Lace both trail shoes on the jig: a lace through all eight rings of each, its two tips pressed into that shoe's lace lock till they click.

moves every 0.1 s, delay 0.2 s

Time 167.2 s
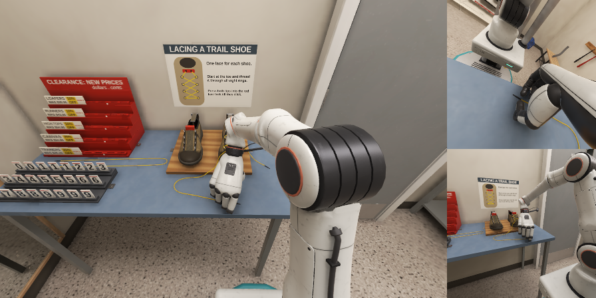C540 R509650352500600500473500404003t525549655i526584656m509562605r486557594l470556585e533544293

hold
hold
Rt500505500i500496501
hold
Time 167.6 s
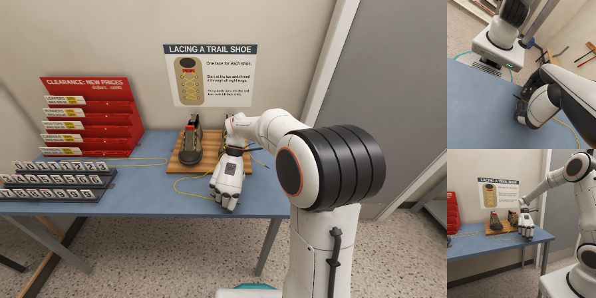C540 R509650352500600500473500404003t524549655i525584656m509562605r486557594l470556585e533544293

Ri500496501
Rt500503500i500496501
Rt500503500i500496501
Rt500503500i500496501
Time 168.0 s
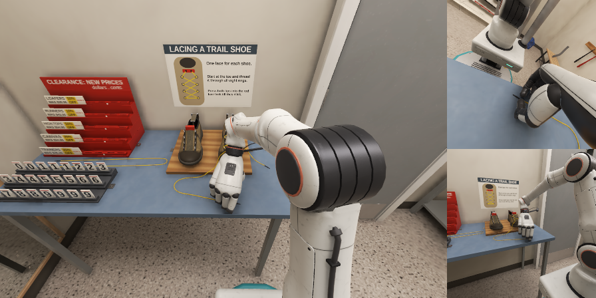C540 R509650352500600500473500404000t524554655i526581656m509562605r486557594l470556585e533544293

Rt500504500i500496501m500500501
Rt500500499i500500501
Rt501507496i501494497m500500498r500501498l500500498
Rt502514492i503487492m500499495r500500496l500500496
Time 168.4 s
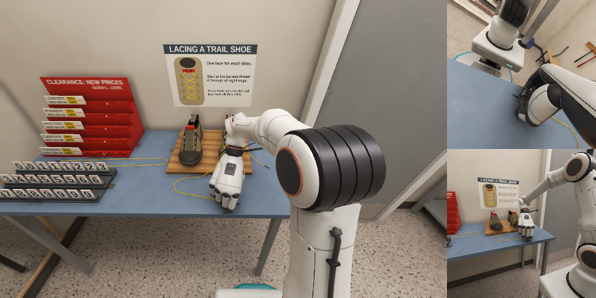C540 R509650352500600500473500404000t524557655i526576656m509562605r486557594l470556585e533544293

Rt503519490i504482490r500500496l501500496
Rm500500495r500500496l501501496
R501499499m500500495r500500496l501501496
R500497499i504482489m500500496r500500496
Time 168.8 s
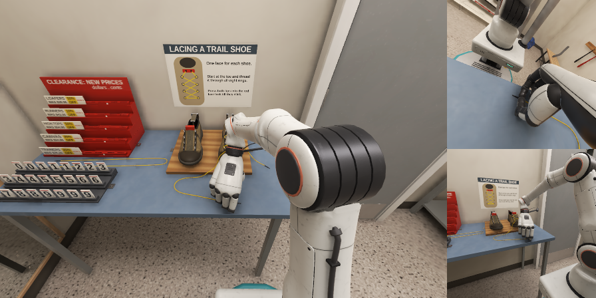C540 R510650352500600500473500404000t524558654i527576656m509561600r486557590l470556581e533544293

R502492499t504520489m500500496r500501496l500501497
R505486499m500500496r499501496l500501497
R505486498m500500496r499501496l500501497
Ri504481488m500501496r499501497l500501497
